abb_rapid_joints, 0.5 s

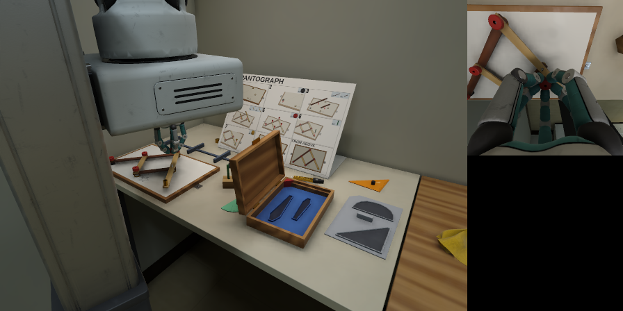R joints -70 50 117 -2 13 -164, 203 399 889, 0 -1 -100, -56 -83 1, 18, tips 0 -17 146, 17 -5 146, 10 14 146, -10 13 146, -15 -5 146. Torso joints 863. Base. Camera -77 -447 1266, 48 76 -43, 84 -54 -2
MoveAbsJ [-70.4,49.9,117.2,-1.7,13.2,-164.2], vmax, fine, tool0;
g_MoveTo 17.8;
Set_thumb [0.0,-17.1,145.7];
Set_index [16.8,-5.4,145.9];
Set_middle [10.3,13.8,145.9];
Set_ring [-9.6,13.2,145.9];
Set_little [-15.5,-5.3,145.8];
Set_torso [863.0];
Set_base [0.0,0.0,0.0];

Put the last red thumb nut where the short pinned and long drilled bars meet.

MoveAbsJ [-70.9,52.8,115.5,0.1,11.5,-165.9], vmax, fine, tool0;
g_MoveTo 2.8;
Set_thumb [0.0,-13.6,144.3];
Set_index [12.3,-4.4,144.4];
Set_middle [8.5,10.8,144.4];
Set_ring [-6.7,8.7,143.5];
Set_little [-10.9,-4.5,143.3];
